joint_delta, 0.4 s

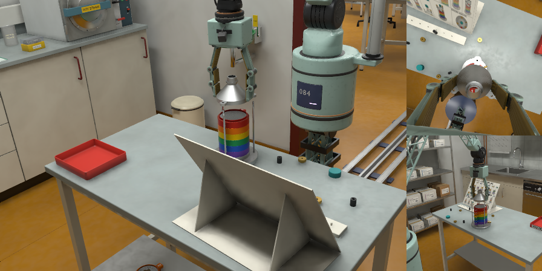R joints -3 31 109 0 40 -9, 735 43 251, 0 0 -100, 21 -98 0, 106. Torso joints 156. Base. Camera 1793 890 756, -66 -62 -44, -66 75 -6

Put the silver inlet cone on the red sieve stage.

R500510507500481500494 B500500500
